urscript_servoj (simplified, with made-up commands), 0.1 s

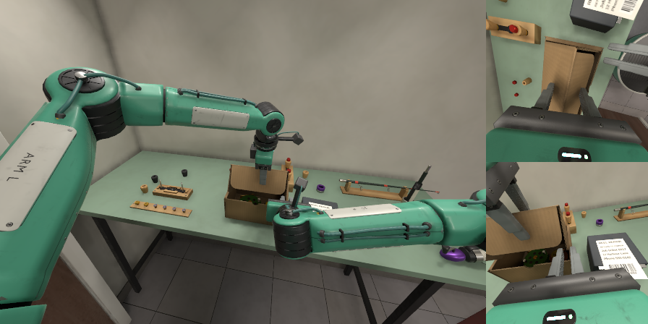R joints 90 24 -100 124 20 -97 102, 584 -29 137, 92 -2 -40, -1 -100 2, 14. L joints 118 16 -115 85 110 -73 -29, 652 51 177, 18 -1 -98, -98 1 -18, 51. Torso joints 515. Base. Camera 132 28 532, 85 16 -51, 19 -98 1
right: servoj([1.5764, 0.4244, -1.7511, 2.1664, 0.3441, -1.6849, 1.7764])
right: rq_move(223)
left: servoj([2.0562, 0.2852, -2.0123, 1.4771, 1.9123, -1.2659, -0.5133])
left: rq_move(136)
set_torso([0.515])
set_base([0.000, 0.000, 0.0000])

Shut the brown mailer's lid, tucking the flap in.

right: servoj([1.6265, 0.4305, -1.7877, 2.2138, 0.3921, -1.7009, 1.7042])
right: rq_move(219)
left: servoj([2.0854, 0.2983, -2.0492, 1.5733, 1.8263, -1.1861, -0.4222])
left: rq_move(132)
set_torso([0.512])
